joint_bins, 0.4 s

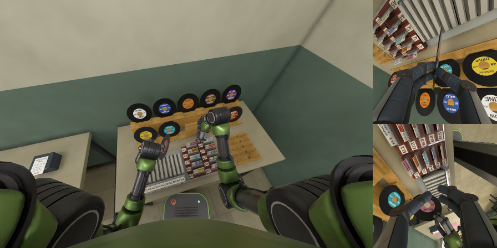R joints -12 5 126 10 -102 -160, 441 -79 324, -25 28 -93, -97 -8 24, 12, tips 0 -15 145, 12 14 147, -12 14 147. L joints -17 -19 134 -31 -90 -88, 417 153 257, 37 -28 -89, 34 93 -15, 0, tips 0 8 144, 12 -6 146, -12 -6 146. Torso joints 823. Base. Camera 104 -1 974, 56 -1 -83, -2 -100 0

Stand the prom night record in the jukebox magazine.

128 128 128 128 128 128 23 128 128 128 128 128 128 128 128 128 134 80 148 103 128 185 0 128 128 128 128 128 128 128 128 128 128 128 128 128
